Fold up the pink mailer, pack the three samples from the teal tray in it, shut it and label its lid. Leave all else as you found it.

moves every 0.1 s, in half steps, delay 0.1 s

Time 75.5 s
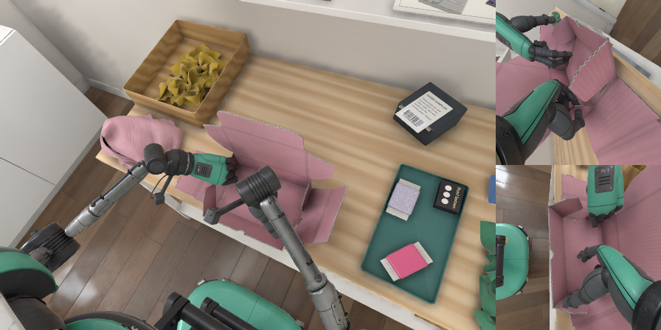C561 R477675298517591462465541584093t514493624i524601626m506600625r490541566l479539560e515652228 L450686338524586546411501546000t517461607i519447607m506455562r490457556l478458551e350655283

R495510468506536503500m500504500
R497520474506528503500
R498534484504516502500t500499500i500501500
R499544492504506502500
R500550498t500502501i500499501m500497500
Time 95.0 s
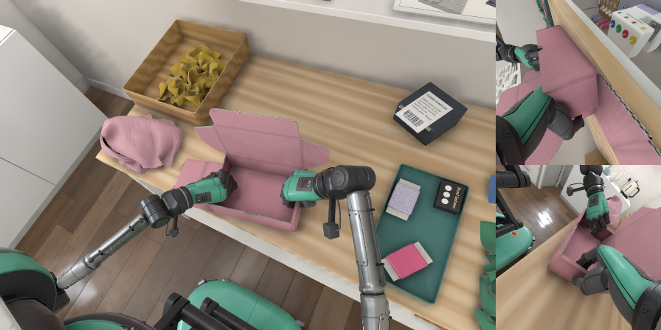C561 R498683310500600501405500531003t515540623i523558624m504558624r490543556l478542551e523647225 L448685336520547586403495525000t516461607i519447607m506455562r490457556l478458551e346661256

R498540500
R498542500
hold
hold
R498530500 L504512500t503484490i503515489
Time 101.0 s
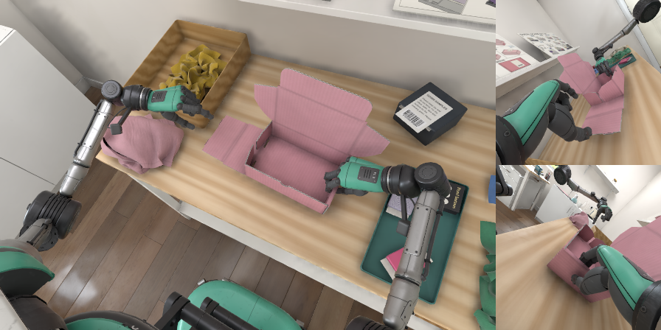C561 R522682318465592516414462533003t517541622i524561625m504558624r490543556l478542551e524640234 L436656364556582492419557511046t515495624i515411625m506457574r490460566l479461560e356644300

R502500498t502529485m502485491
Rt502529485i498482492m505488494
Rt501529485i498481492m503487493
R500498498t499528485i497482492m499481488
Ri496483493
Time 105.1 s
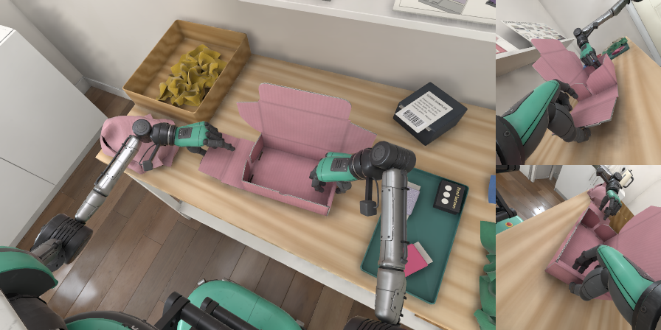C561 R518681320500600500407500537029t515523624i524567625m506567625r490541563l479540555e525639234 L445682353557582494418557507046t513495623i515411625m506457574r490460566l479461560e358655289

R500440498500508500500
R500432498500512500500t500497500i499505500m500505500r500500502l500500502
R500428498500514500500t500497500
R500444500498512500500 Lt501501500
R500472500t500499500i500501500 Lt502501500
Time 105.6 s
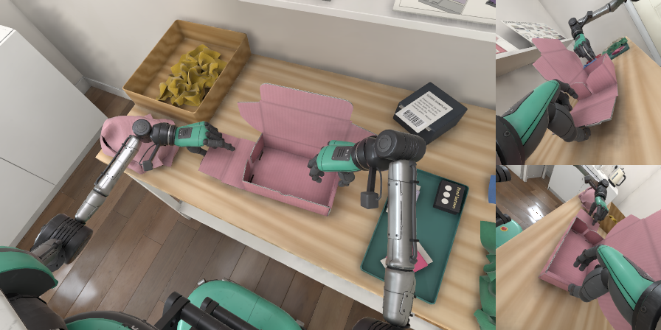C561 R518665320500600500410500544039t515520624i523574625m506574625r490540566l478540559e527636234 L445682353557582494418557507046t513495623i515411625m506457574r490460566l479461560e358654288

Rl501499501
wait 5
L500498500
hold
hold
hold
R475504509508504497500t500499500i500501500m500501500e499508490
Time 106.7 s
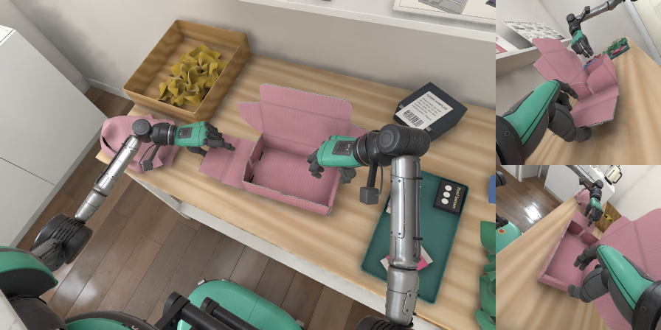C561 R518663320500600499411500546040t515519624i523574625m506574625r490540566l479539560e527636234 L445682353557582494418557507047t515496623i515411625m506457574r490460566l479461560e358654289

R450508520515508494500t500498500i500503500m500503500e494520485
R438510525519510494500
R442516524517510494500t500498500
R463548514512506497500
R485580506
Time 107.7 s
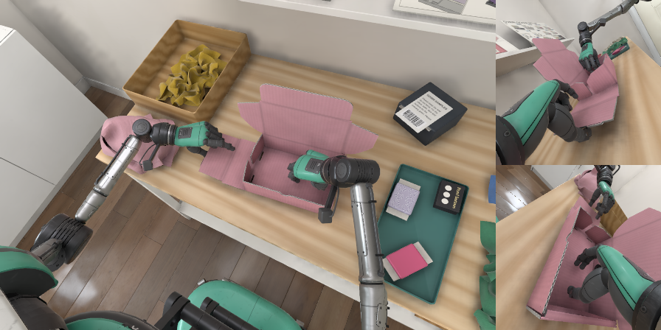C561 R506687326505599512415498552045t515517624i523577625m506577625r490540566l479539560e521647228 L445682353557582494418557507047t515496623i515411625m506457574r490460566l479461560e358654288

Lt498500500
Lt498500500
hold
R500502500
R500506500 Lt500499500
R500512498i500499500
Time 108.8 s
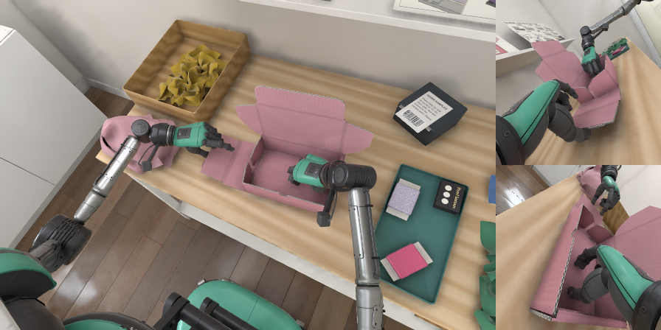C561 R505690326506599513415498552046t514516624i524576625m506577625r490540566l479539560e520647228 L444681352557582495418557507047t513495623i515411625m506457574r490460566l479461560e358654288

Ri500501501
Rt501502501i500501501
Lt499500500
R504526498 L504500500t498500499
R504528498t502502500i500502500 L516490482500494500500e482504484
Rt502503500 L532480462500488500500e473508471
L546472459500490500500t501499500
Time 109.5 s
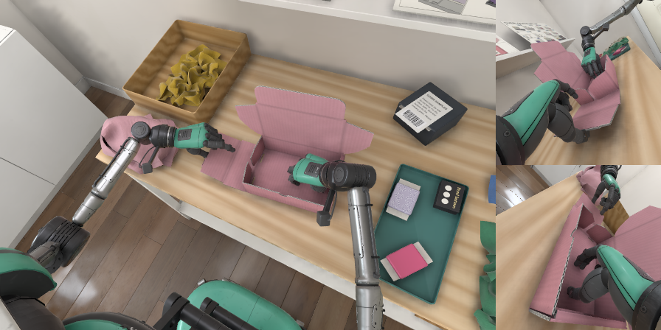C561 R505689326506599513415498552046t515516624i524576625m506577625r490540566l479539560e520647228 L447679349557582497418557504047t510496622i515411625m506457574r490460566l479461560e355655286

L557468470t502499501
Ri500502500 L560464479
L556460482
L554456482
Ri500502501 L553454484
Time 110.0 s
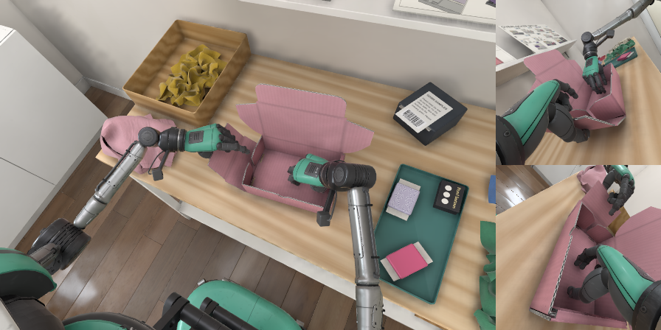C561 R505690326507599513415499552046t514516624i524577625m506577625r490540566l479539560e520647228 L460669342557582498418557502047t511496623i515411625m506457574r490460566l479461560e357655287

L551454484
L549452485
L547458487t501498500
Rt503503501 L545470487
L541488489
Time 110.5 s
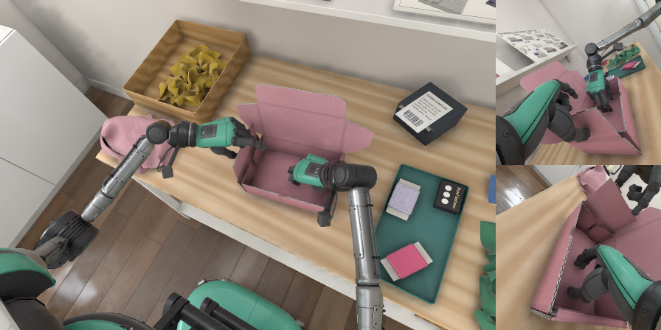C561 R505689326506599513415498552045t515517624i524577625m506577625r490540566l479539560e520647228 L472658337557582498418557502047t512496623i515411625m506457574r490460566l479461560e363654291

L537500490
Rt503503500 L533508490
L531514491
L531520493
L524522495
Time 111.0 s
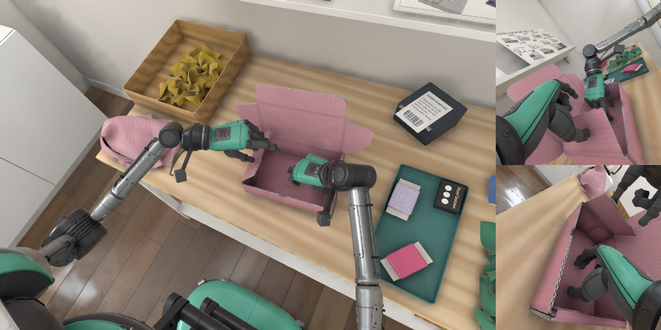C561 R505689326506599513414498552045t515517625i524577625m506577625r490540566l479539560e520647228 L480660334557582498418557502047t511496623i515411625m506457574r490460566l479461560e368655292

L493502507500502502500t502497501
L456478519498504504500
L431466530498504504500
L423468533498504504500
L413472536
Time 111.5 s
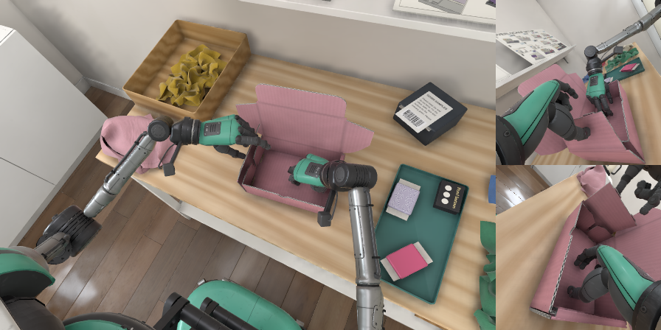C561 R506689326506599513414498552045t515517624i524577626m506577625r490540566l479539560e520647228 L469655338555584497416555505045t512494624i515411625m506457574r490460566l479461560e362652294

L404476541t500500499
L400478545t501501499
Rt503502500 L406480542t502502499
L439488529
Lt502501500
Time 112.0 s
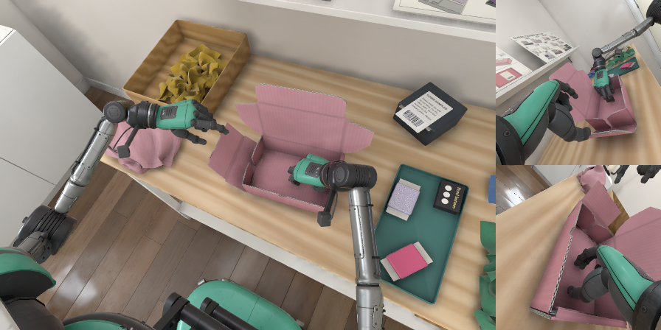C561 R505689326506599513414498552045t515517624i524577625m506577625r490540566l479539560e520647228 L446649347554584497416555505046t514495623i515411625m506457574r490460566l479461560e350648293

hold
hold
hold
hold
L503506508
L503506510
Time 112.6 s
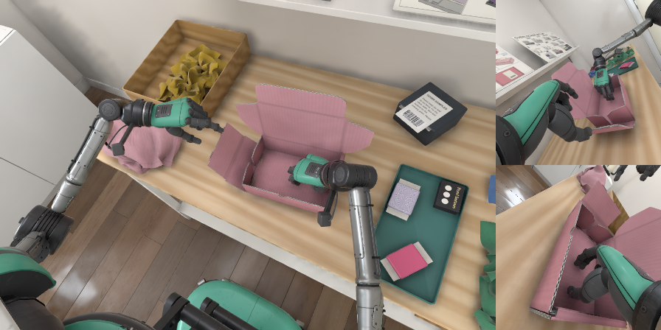C561 R506689326506599513414498552045t515517624i524577625m506577625r490540566l479539560e520647228 L446649347554584496416554505046t515495623i515411625m506457574r490460566l479461560e350647293

hold
L502504504
Rt504503500
hold
Lt500501500i501499500
Lt500504501i502495501m499499510
Lt500509501i505491501m498490530
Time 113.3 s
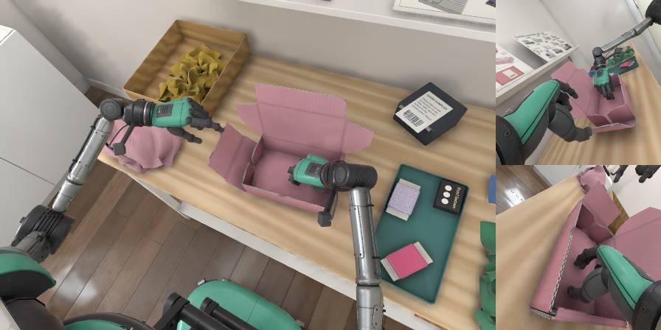C561 R506689326506599513414498552045t515517624i524577625m506577625r490540566l479539560e520647228 L446649348554584496416554505047t515496623i515411625m506457574r490460566l479461560e350648293

Lt500513500i506487500m499462547
Lt500512499i506489499m500447541
Rt504503501 Lt500508499i505493499m502453521
Ri500501500 Lm502469503
Li501499500m501485499
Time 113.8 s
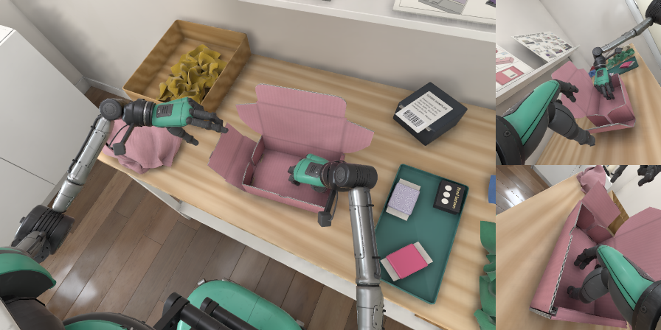C561 R506689326506599513414498552045t515517624i524577626m506577625r490540566l479539560e520647228 L446649348554584496416554505096t515512623i523394624m506404626r490460566l479461560e350647293

hold
L499506506i500501500m500501500
L489512507t500493502i500503501m500506500r500500499l500500499
L481518510500502502500t500499501m500501500r501500500l500501500
L479522510t500496501i500502500m500503500l500501500
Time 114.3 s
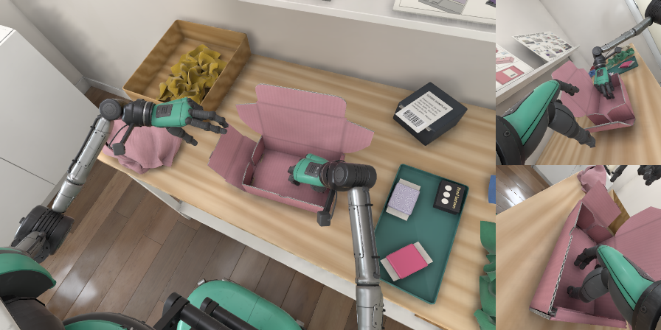C561 R506689326507599513414499552045t515517625i524577625m506577625r490540566l479539560e520647228 L444651348554584496416554505096t515509624i523398626m506398625r490460566l479461559e349648292

Ri499501500 L479522512500502502500t500495500i500502500m500504500l500500501
L479522510r499500500l500499500
L479520510500500504500m500505500r499500500
L479522510i501496498m500504500
L479522510498502502500t500495499i501493498m500505500
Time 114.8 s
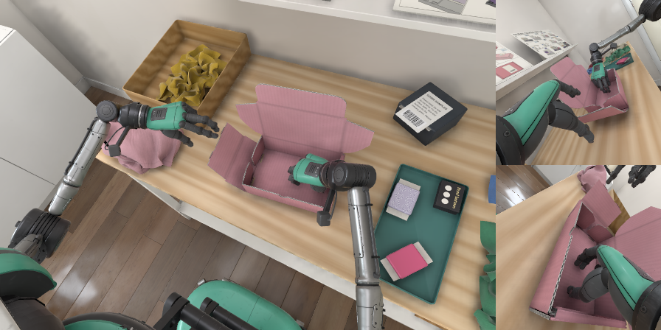C561 R506689326507599513415499552045t515517625i523577625m506577625r490540566l479539560e520647228 L438656350552585497415552506084t516503626i523405627m506403625r490460566l479461560e347648291

L479522510498502502500t500496501i500496499m500504500l500500499
Rt503502499 L481520510500502504500t499500500i500493498m500501500l501500500
L481522510t499497500i500500499m500503500
Ri501500501 L483522510500502502500t500494499i500505499m500505500
L487524507
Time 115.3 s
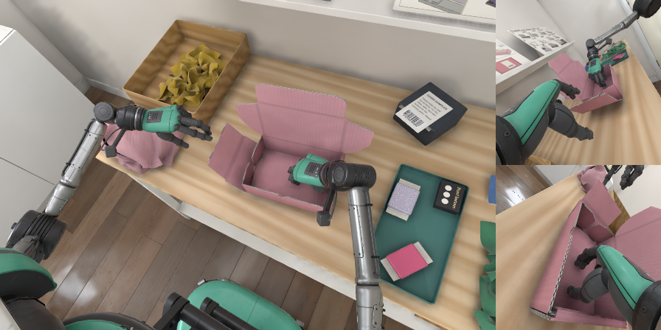C561 R506690326506599513414498552046t515516624i523577625m506577625r490540566l479539560e520647228 L432661352551586496414551508078t515499625i523403627m506408625r490460566l479461560e346647290

Rt501503500m500499500 L490524505t500497499m500505500
Rt500508500i500498500m500497500r500500498l500501498 L494526505498500502500t500498500i501505499m500504500
Rt500510499i500496499m500496499r500500497l501500497 L500524504t500497500i501509499m500505500
R500528498 L504524502t500496500i500509500m500504500
R500528498t500507500i500497500m500499500r500500497l501500497 L506526501i500504500m500505500
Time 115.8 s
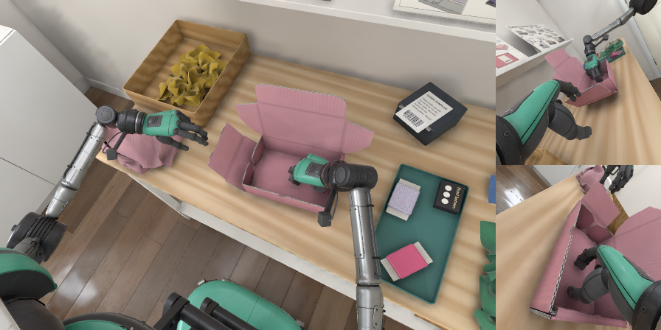C561 R506690326506599513415498552044t515517624i523577625m506574624r490540564l479539558e520647228 L430667352550586495414550508062t515493625i524414625m506416625r490460566l479461560e346649289

Rt501506500r500500497 L508526501t500496500i500505500m500504500
Rt501505500i500498500m500501500l500500498 L508528501t500496500i500505500m500505500
Rt501504500m500501500r500501498l500501499 L508528501t500496500
Rm500502500r500501500l500501500 L506522501t500496500i500503500
Rt501503500i500499500 L504512502t500498500m500501500
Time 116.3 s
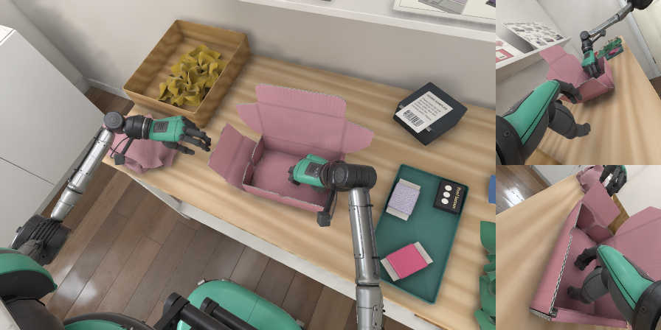C561 R505690326506599513415498552044t515516624i523577625m506574624r490541560l479540555e520647228 L431673352550586495414550508050t515487624i524421626m506422625r490460566l479461560e348650288

Rr500500502l500500502 Lt500491499i500505499m500505499r500500498l500500498
Rt501505500i500498500r500500501 Lt500499500i500501500m500501500r501500500l500501500
Rt501507500m500499500l501500500 L502502504t500499500m500499500r500500501
Rt501508500i500497500m500498500r500501498l500500498 L514500500500502500500r500500501l500500501
Rr500500497 L539496492500506500500m500499500
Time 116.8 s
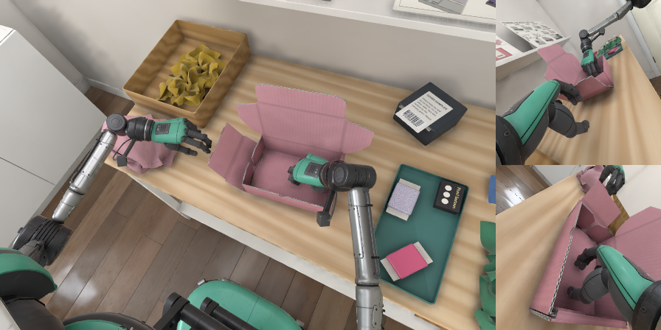C561 R505690326506599513415498552045t514516624i523576625m506575625r490541562l479540556e520647228 L432674352550586495414550508044t515483624i524424626m506424625r490460566l479462559e348651288

Rr500500497l500500498 L559490484500510500500t500501500i500499500m500499500
Rt501506500i500498500r500501498l500501499 L566486481500510500500
Rt501505500m500501500r500501500 L562484481500510502500t500501500i500499500
Rt501504500i501499500r500500501l501500501 L559482484500510500500
Rt501503500m500502500r500499502l501499502 L557484486500512500500t500501500i500499500m500499500
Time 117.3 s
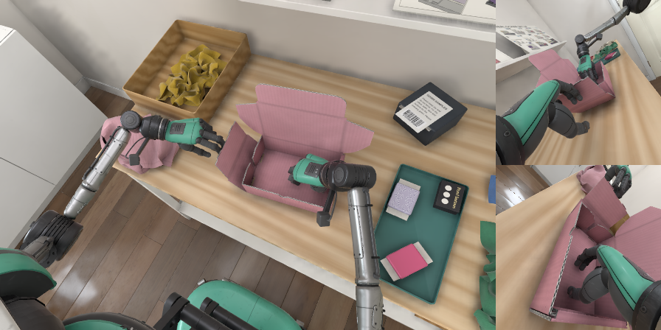C561 R505690326506599513415499552044t514516624i523577625m506574625r490542559l478541553e520647228 L446670347549587491415550515046t515484624i524423626m506423625r490460566l479461560e356651292

Rr500499502l501499502 L555490488500514498500m500498500
Rr500500502l500499502 L553496490498518498500t500501500i500499500
Rt501506500i500498500m500499500l500500501 L553500490498520498500t500501500i500499500m500498500
Rt501507500r499500500 L549502491500518498500t500502500i500498500m500497500
Rt501508500i500497500m500498500r500500498l500501498 L545510491500512498500
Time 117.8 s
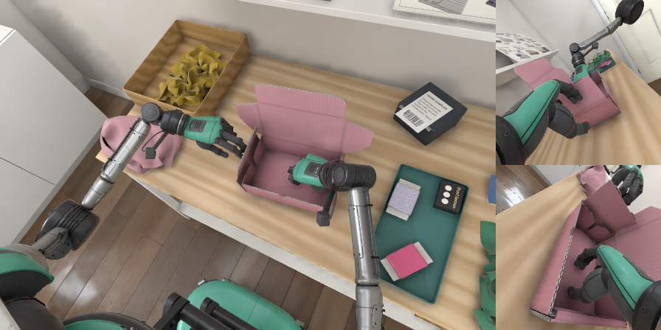C561 R505690326506599513415499552045t515516624i523576625m506575625r490541562l479540556e520647228 L459668343549586483419551528048t515485624i524422625m506421625r490460566l479461560e368650298

L539516492t500503500i500496500m500498500
Rt501507500i500498500r500501498 L535520492t500502500
Rt501505500m500501500 L531522491i500495500e512502499
Rt501504500i500499500 L527526493
Rm500502500r500499501l501499501 L524530495501500506500m500501500
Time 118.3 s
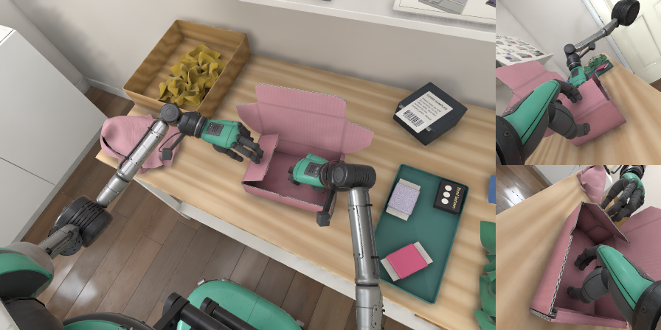C561 R505690326507599513415499552044t515516624i523577625m506574625r490542560l478541554e520647228 L468671340549585481420552531053t515487624i524419625m506419625r490460566l479461560e373651298

Rt501503500r500499502l501499502 L520530496503500512500i500499500
L518524498508500519500t500498500
Rt501505500 L514522498511500529500t501492499i500504500m500502500r500500499l500500499
Rt501507500i500498500m500499500 L510520501514500533500t501489499i500506500m500504500r500500497l500500498
Ri500497500m500498500r500501499l500501499 L506518501511500531500t500494500i500503500m500503500l500500497
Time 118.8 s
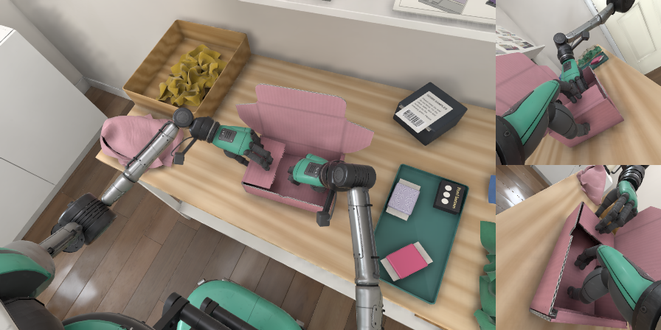C561 R505690326506599513415499552045t514516624i523577625m506576625r490541562l479540556e520647228 L472678338534593487413537534049t515484624i524419625m506420625r490460566l478461559e376648301

Rr500501498l500501498 L504516502509500525500t500494500i500503500m500504500r500499498
L502516504506500521500t500495500i500503500m500504500
Rt501506500i501498500 L500516504506500519500
Rt501504500m500501500 L500516504508498519500t500495500i500503500m500504500
Ri501499500m500502500r500499501l500500501 L500514504508498521500
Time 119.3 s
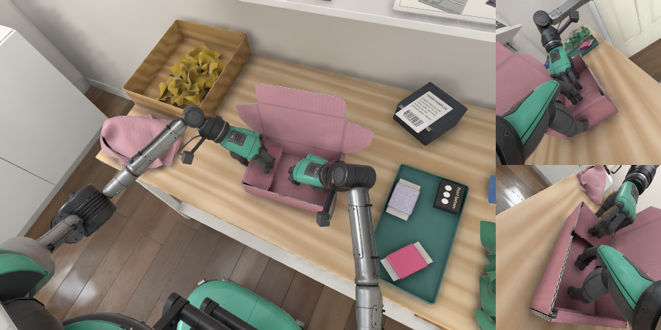C561 R505690326506599513415499552044t514516624i523577625m506574625r490542560l479541554e520647228 L471681339514599494408516536040t515479624i524424625m506424625r490459563l478461557e378645304

Rt501503500r500499502l500499502 L498512504509500523500t500495500i500503500m500504500
L498508504509500527500t500495499i500504499m500504500
Rt501504500 L498508504509500529500t500495499m500504500
Rt501506500i500498500m500499500 L498506504509500525500i500504500m500505500
Rt501507500i500497500m500498500r500501499l501501499 L498506504506500517500
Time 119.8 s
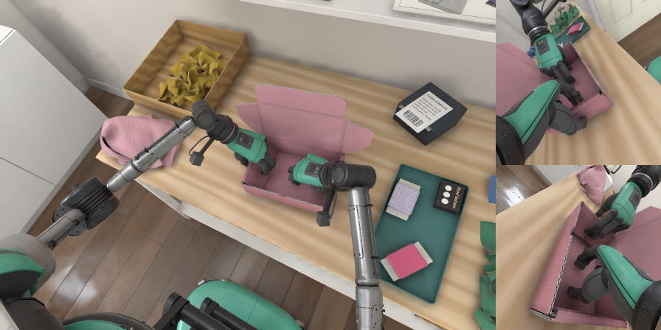C561 R506690326506599513415499552045t515516624i523577625m506576625r490541562l478540556e520647228 L470683339492600503407492536029t515472623i524428625m506428625r490459563l478461557e382641307

Rr500501498l500501498 L498504504503500510500t500498500
Lt500498500i499503500m500504500
Rt501505500l500500499 Lt500497499i499503499m500504499
Rt501504500i500498500m500501500 L500504504500500498500i500504499
Rr500500501l501500501 L498504504497500494500t500498500m500504499
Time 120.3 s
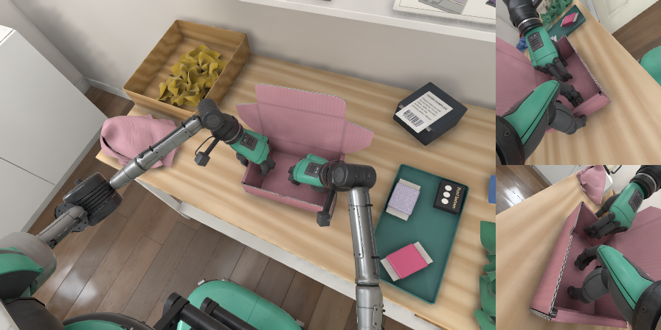C561 R506690326506599513415499552044t515517624i523577625m506574625r490542560l478540554e520647228 L469683339486599505408485535024t515469623i523430625m506431625r490459563l478461557e383641307

Rt500503500i500499500m500502500 L495502507494500485500t500497500
Rr500499502l500499502 L495500507491500475500m500504499r500500499
L493500507489500473500t500496500i499504500m500505499
Rt501505500i500498500m500499500 L495500507489500475500t500496499l501499500
Rt501507500i500497500m500498500r500500499l500501499 L495500507489500477500t501495498i499505499m500506498
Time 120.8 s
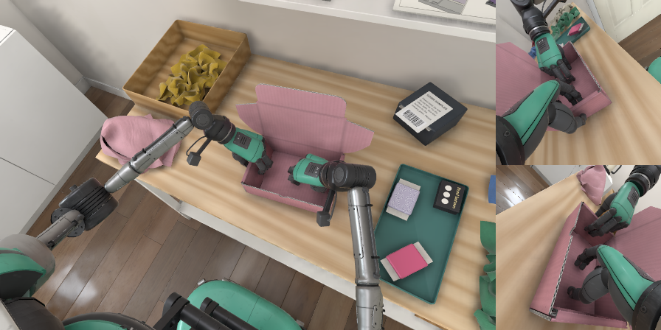C561 R505690326506599513415499552045t514516624i523577625m506576625r490541562l478539556e520647228 L468683340503600499407503536020t515467623i524431625m507432625r490459562l478461556e378644305

Rt501508500r500501498 L497500506491500477500t501494498i500507499m499507498l501499499
Rt501507500l501501498 L497498506491500477500t501493498i500507498m499508498r500500499l500500499
Rt501506500r499501498 L494498505491500477500t500493498
Rt501505500i500498500m500501500 L495498507491500477500t500491497i499507498m500508497
Rt501504500r499500500 L497498506492500481500t501489497
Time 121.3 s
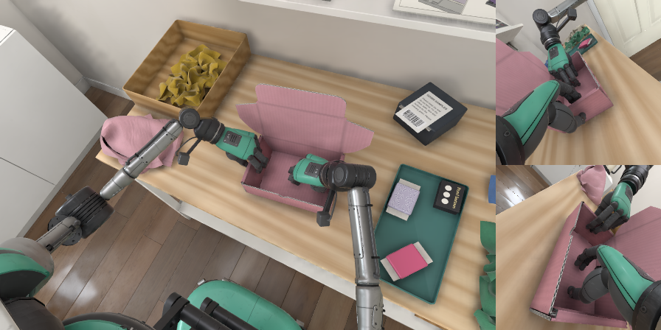C561 R505690326506599513415499552044t514517624i523577625m506574625r490542560l479541554e520647228 L468682340523597492409524535016t515465622i524434625m506434625r490459561l479460556e374648301

Rt501503500m500502500r500499502l500499501 Lt501489497i499507499m500509497r500499499l500500499
Ri501499500l500499502 Lt501488496i499508498
Rr500499502 Lt501487495i499510497m500511496
Rt501505500i500498500m500499500r500500501 L500498504t501485495i499511497r500500499
Rt501507500i500497500m500498500l501500500 Lt502484494i498511497m499512495
Rt501508500r500501498l501501498 Lt502483494
